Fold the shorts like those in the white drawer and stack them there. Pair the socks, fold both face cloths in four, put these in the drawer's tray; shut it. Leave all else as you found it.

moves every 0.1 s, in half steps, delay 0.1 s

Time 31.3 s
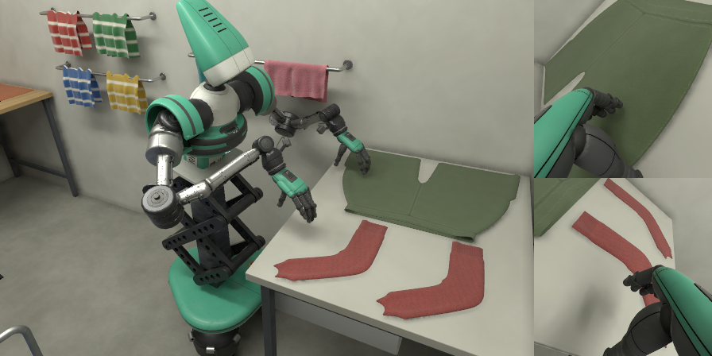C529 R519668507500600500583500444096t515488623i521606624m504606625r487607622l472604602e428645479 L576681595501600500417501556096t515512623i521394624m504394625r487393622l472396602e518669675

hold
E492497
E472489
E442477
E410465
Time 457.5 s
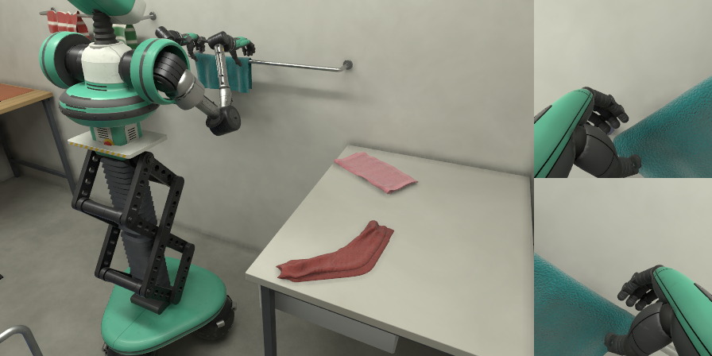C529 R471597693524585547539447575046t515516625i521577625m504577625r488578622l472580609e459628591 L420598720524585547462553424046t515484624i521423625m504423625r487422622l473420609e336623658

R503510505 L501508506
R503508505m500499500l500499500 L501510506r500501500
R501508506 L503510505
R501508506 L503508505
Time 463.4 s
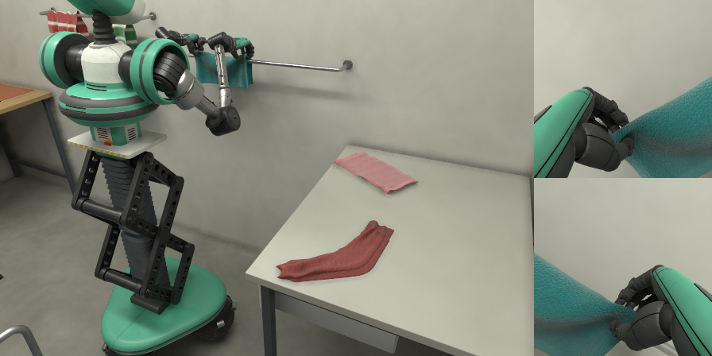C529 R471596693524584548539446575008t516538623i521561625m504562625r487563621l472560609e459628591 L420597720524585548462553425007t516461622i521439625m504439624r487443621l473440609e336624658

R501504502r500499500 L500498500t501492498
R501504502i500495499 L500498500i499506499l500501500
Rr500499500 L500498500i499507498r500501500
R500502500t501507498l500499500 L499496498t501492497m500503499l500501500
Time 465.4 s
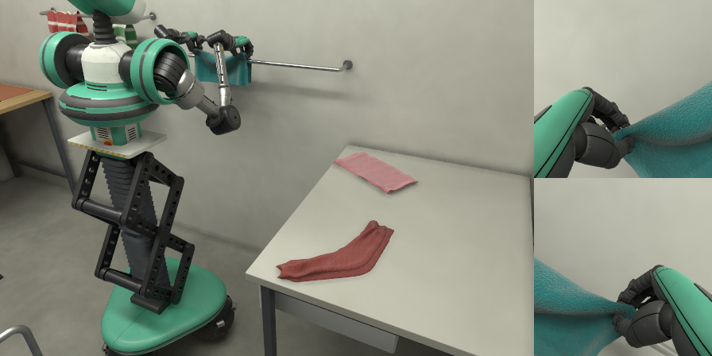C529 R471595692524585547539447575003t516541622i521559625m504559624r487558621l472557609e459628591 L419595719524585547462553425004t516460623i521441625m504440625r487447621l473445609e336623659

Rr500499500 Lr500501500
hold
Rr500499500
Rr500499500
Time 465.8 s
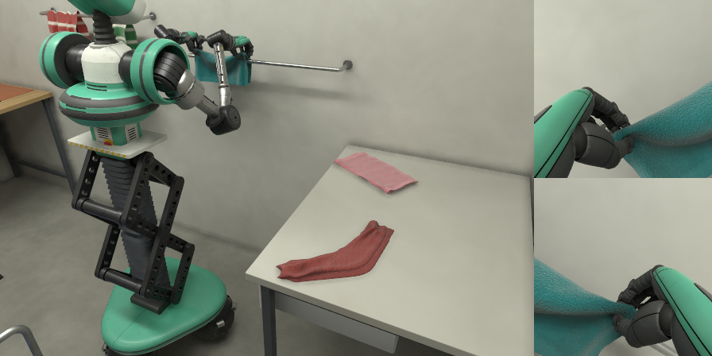C529 R471595692524585547539447575003t516541622i521559625m504559624r487557621l472557609e459628591 L419595719524585547462553425004t516460623i521441625m504440625r487448621l473445609e336623659

hold
Rr500498499
hold
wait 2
R499488498502500499500 L496490497502500499500
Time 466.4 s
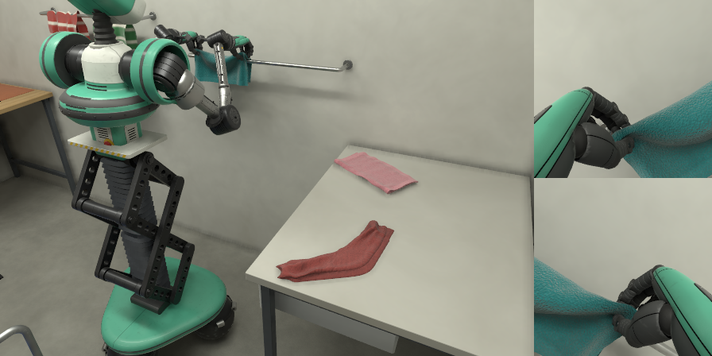C529 R471595692524585547539447575003t516541622i521559625m504559624r487555621l472557609e459628591 L419595719524585547462553425004t516460623i521441625m504440625r487448621l473445609e336623659

R499476494504500498500t502516494i500490497m500496499 L496478496504500498500t502482493i499512496m500506498
R497464490504500496500t503523489i499485494m500494497r501498500 L494464492505500497500t503475488i499516494m500508497r501502499
R496458488506500495500t503523489m501493497 L492458488507500496500t503474487i499517493m500509496
R495456487507500496500t503523488i499484494l500499500 L491456487507500496500r501503499
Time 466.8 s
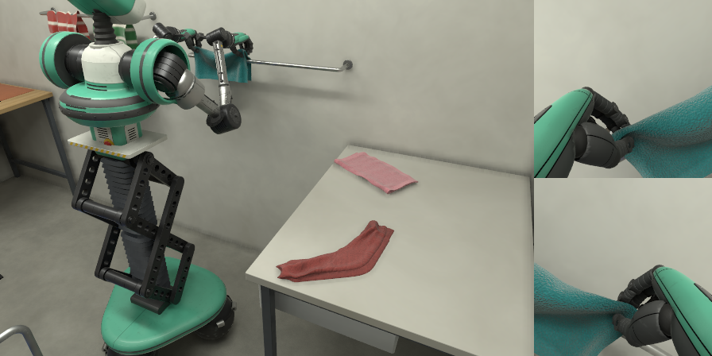C529 R471590691525583549538445574002t516542622i521559625m504558624r488555621l472557609e460627592 L418591719525583549462555426003t516459623i521441626m504441625r487448621l473445609e336622659

R494456483507500496500t503523489r500498499 L490458485505500497500
R491456482505500497500 L490456480505502497500i498518493l500501500
R491456478505500497500m500493498 L489456479505500497500
R489456474505500497500t503523488i500483493m500492497 L486458476505500497500e499486512
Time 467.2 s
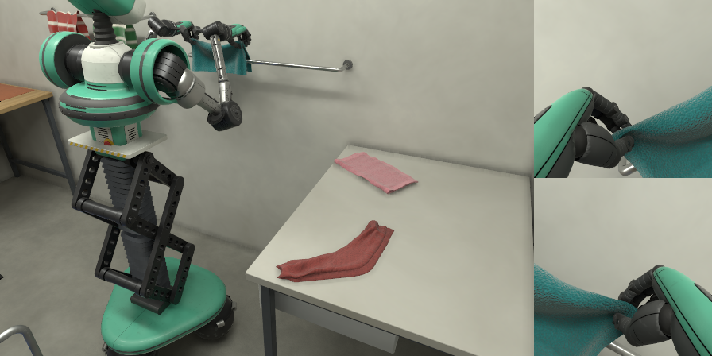C529 R469581688528580553536440571001t516543622i521560625m505558624r488552620l472556609e461625594 L416582715527580553463560429002t516458623i521441626m504441625r488450620l473445609e337620661

R488460472505500497500l501499500 L485462474505500497500
R486470471505500497500 L483472471505500497500
R484482468505500497500i498483494 L482480469505500497500
R482490464504500498500 L481488467504500498500t503475488
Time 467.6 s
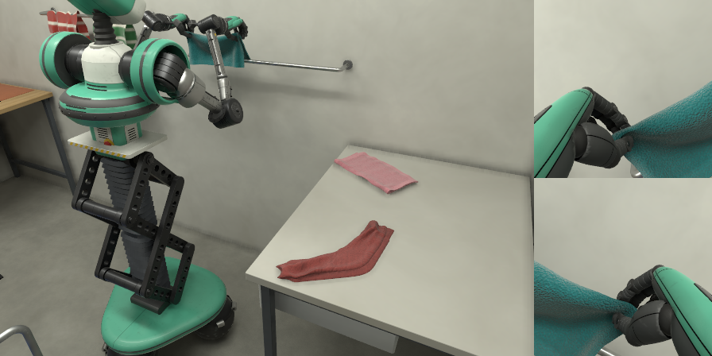C529 R466573682529577557535436569001t516543622i523559625m505558625r488552620l473555609e461624595 L413574709529577557465564432002t516458623i520441626m504441625r488450620l473446609e337619662

R481494463502500499500 L480494465502500499500
R480494461504500498500t502524488m500492497 L480498461502500499500m501509496
R479496459i498483493e504508482 L479498459504500498500
R482498464502500499500l500499500e505506484 L481498463
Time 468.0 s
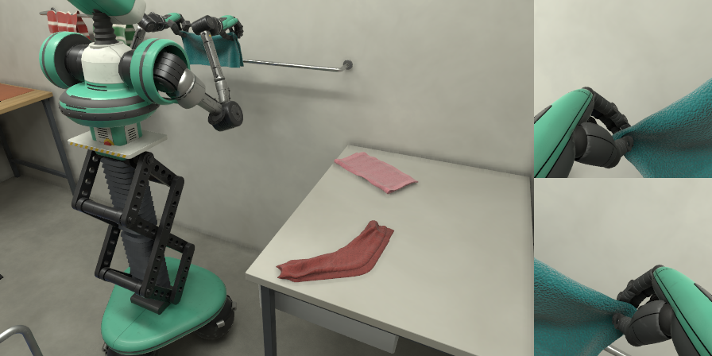C529 R463571675530575559534434567001t516542622i522559626m505558625r488552620l473555609e461626593 L409572702530576558465565433002t516458623i520441626m504441625r488450620l473446609e335620661

R486498471t503525488 L486500471
R492502484 L492500484500500500500
Rm500492496
Rm500491496
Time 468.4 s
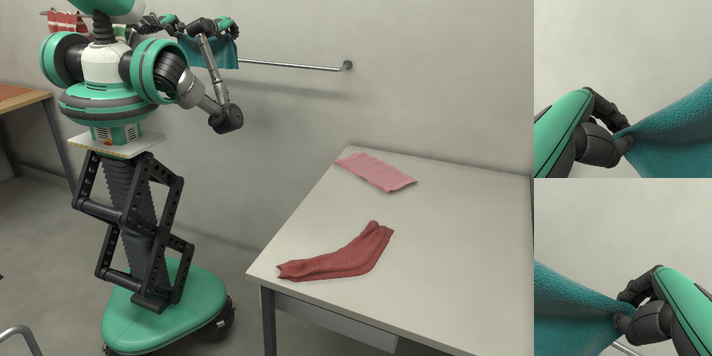C529 R460571668531574560533433566001t516543623i522559626m504558625r488552620l473554609e462627590 L406572696531574559466567434002t516458623i520441626m504441625r488450620l473446609e334621660

Ri498482493
R500498500 L500500500
hold
hold
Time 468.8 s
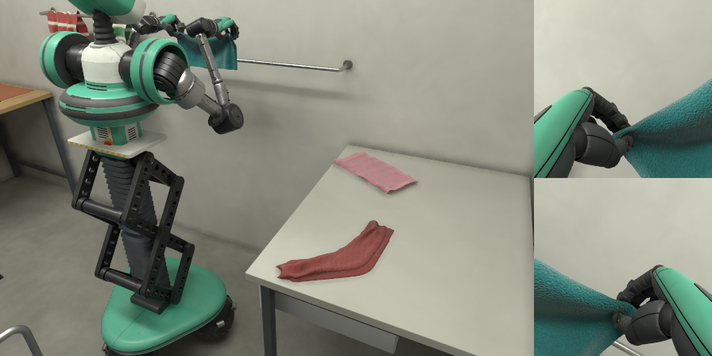C529 R460572669531574559533433567000t516543623i522559626m504557625r488552620l473554609e462627590 L406572696531574559466567434002t516458623i520441626m504441625r488450620l473446609e334621660

hold
hold
hold
hold
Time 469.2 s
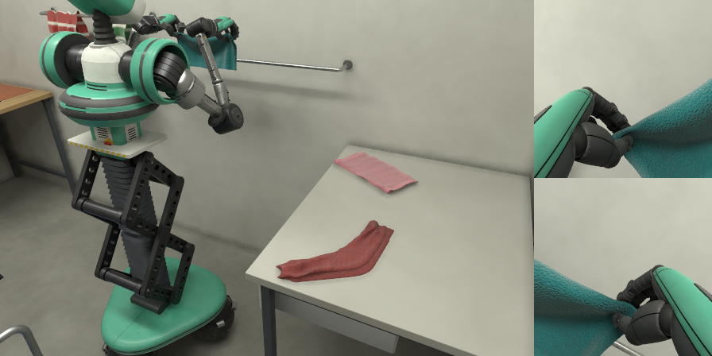C529 R460572669531574559533433567000t516542623i523558626m504557625r488552620l473554609e462627590 L406572696531574559466567434002t516458623i520441626m504441625r488450620l473446609e334621660

hold
hold
hold
hold
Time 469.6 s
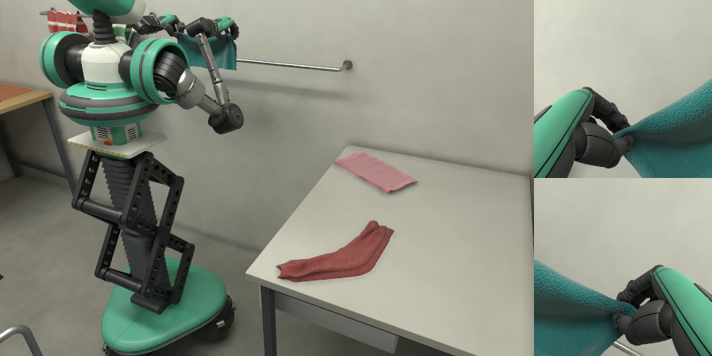C529 R460572669531574559533433567000t516542623i523558626m504557625r488552620l473554609e462627590 L406572696531574559466567434002t516458623i520441626m504441625r488450620l473446609e334621660

hold
hold
hold
hold
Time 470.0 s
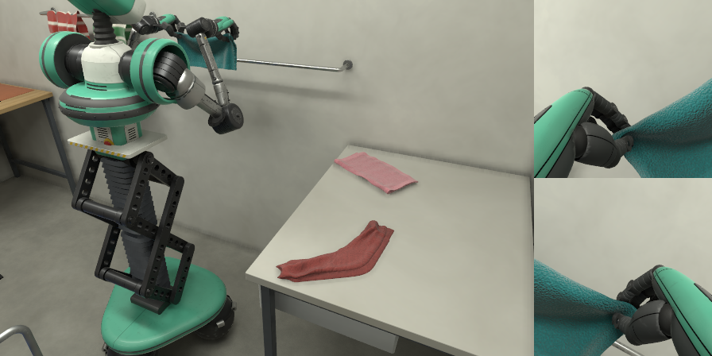C529 R460572669531574559533433567000t516542623i523558626m504557625r488552620l473554609e462627590 L406572696531574559466567434002t516458623i520441626m504441625r488450620l473446609e334621660

hold
hold
hold
hold
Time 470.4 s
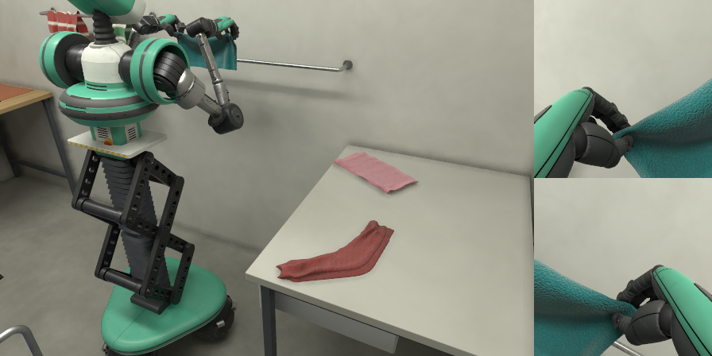C529 R460572669531574559533433567000t516542623i523558626m504557625r488552620l473554609e462627590 L406572696531574559466567434002t516458623i520441626m504441625r488450620l473446609e334621660

B501500498
B502501492
B503501485
B504502478
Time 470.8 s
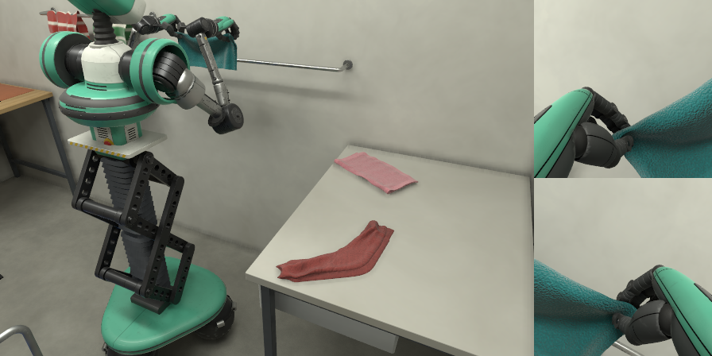C529 R461571668531574559534433566000t516542623i523558626m504557625r488552620l473554609e462627590 L407572696531574559465567434002t516458623i520441626m504441625r488450620l473446609e335621661

B506502472
B508503465
B509503458
Rt503526487 B510504452
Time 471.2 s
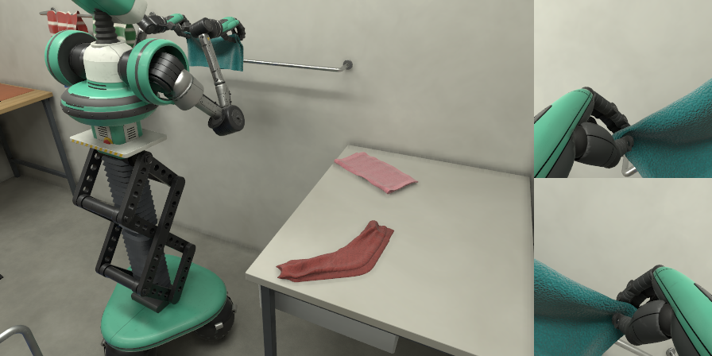C529 R468571663536574556539433563000t516542623i523558626m504557625r488552620l473554609e463627585 L417572696536574556460567437002t516458623i520441626m504441625r488450620l473446609e342621666

Rl500499500 B511504447
B513504442
B514504437
B515505433
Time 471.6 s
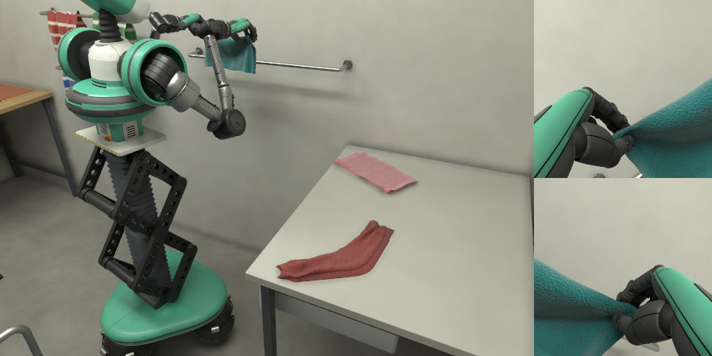C529 R481571652544574550549433556000t516543623i523558626m504557625r488552620l473553609e465627576 L436572692544574550451567444002t516458623i520441626m505441625r488451620l473446609e357621675

B516505429
B516505425
Lt502475487 B517505421
B518506418
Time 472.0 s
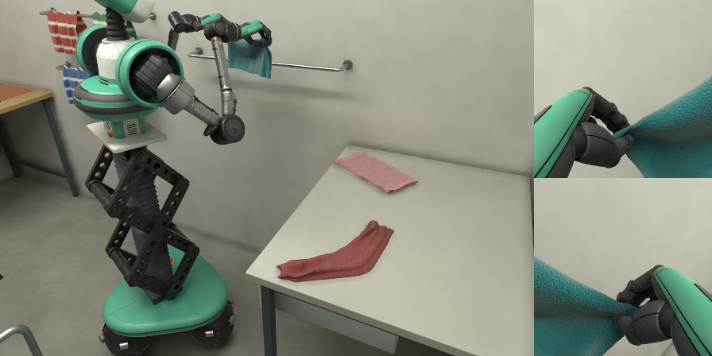C529 R497572635554574540559433545000t516543623i523558626m504557625r488552620l473553609e464627563 L461572683554575540440567456002t517458623i520441626m505441625r488451620l473446609e380621683

B518506417
B518505416
B519505415
B519506414
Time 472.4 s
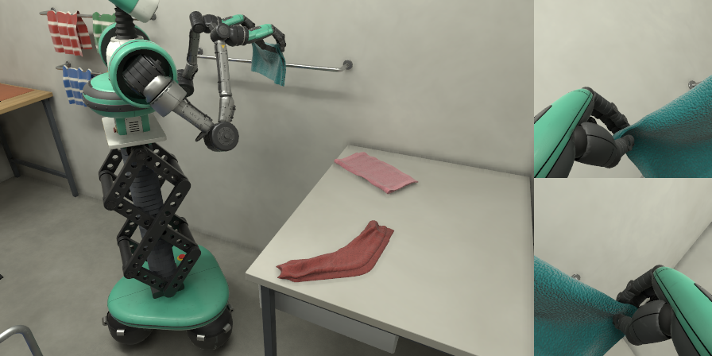C529 R509572610562574525569433529000t515543623i523558626m504557625r488552620l473553609e460627549 L487572666562575525431567471002t517458623i520441626m505442625r488451620l473446609e408621685

B519506414
Rt504526487 B519506414
Lm500508497 B518505416
B517505418
